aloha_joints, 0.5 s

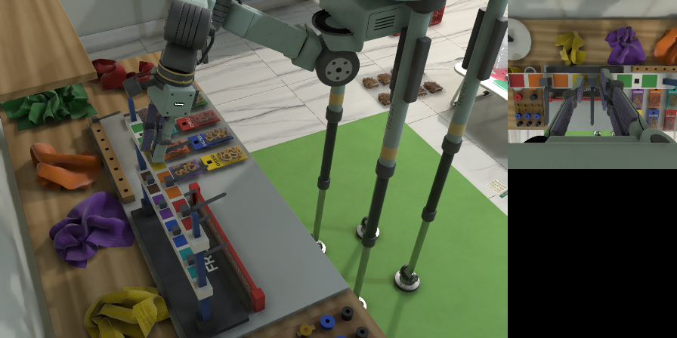R joints 20 117 -73 82 -83 100 64, 762 235 1091, 34 2 -94, 3 -100 -1, 26. Torso joints 601. Base. Camera 915 1002 1742, -31 -67 -68, -91 42 0
[0.346, 2.037, -1.273, 1.430, -1.453, 1.750, 1.117, 0.22, 0.601, 0.000, 0.000, 0.000]

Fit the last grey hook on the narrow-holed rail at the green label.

[0.364, 2.060, -1.247, 1.419, -1.433, 1.774, 1.101, 0.22, 0.601, 0.000, 0.000, 0.000]
